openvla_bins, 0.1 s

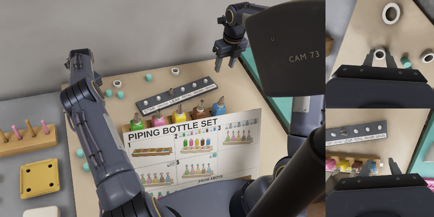R 230 -157 1123, -5 63 78, 90 -31 31, 52. L -292 -30 1206, -6 63 78, 69 -54 49, 34. Base. Camera 951, 5 -63 -78

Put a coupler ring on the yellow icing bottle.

132 127 132 126 126 126 120 128 128 128 128 128 128 0 128 128 128
